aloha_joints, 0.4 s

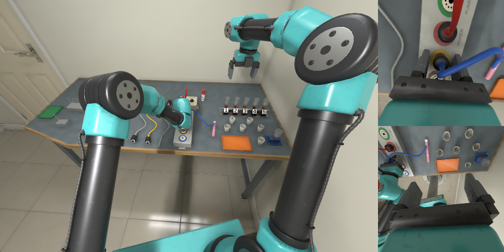R joints -1 26 78 -21 78 16, 638 -391 1158, 0 0 -100, -17 -98 0, 94. L joints -29 57 101 -78 23 83, 682 -124 868, 42 -12 -90, -26 -96 0, 48. Camera 48 -17 1502, 67 -14 -72, -21 -98 0
[-0.501, 0.994, 1.759, -1.358, 0.397, 1.440, 0.51, -0.018, 0.452, 1.357, -0.359, 1.353, 0.274, 1.00]

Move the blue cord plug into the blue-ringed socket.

[-0.500, 0.997, 1.754, -1.358, 0.398, 1.438, 0.08, -0.018, 0.452, 1.357, -0.359, 1.353, 0.274, 1.00]
